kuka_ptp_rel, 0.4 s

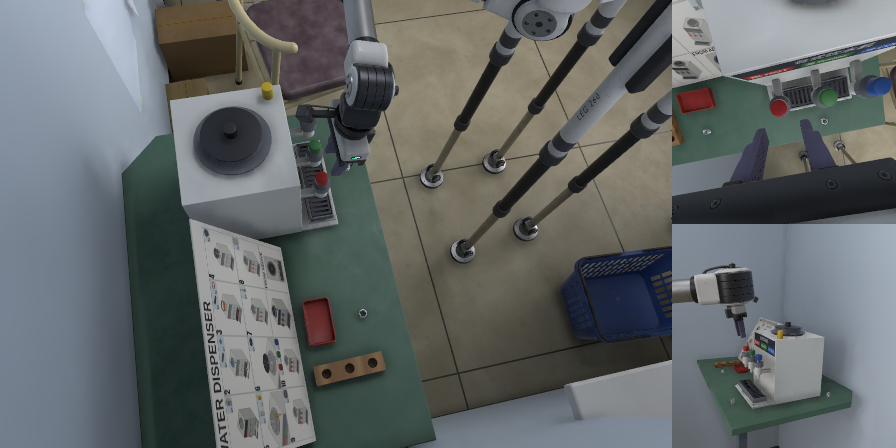R joints 40 96 -82 117 -93 93 -98, 693 132 255, 20 -2 -98, -9 -100 0, 39. Torso joints 680. Base. Camera 868 558 1121, -15 -32 -94, -95 30 5

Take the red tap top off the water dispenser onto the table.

PTP_REL {A1 -0.35, A2 -0.61, A3 -1.17, A4 -1.04, A5 -1.04, A6 -0.66, A7 -0.26}
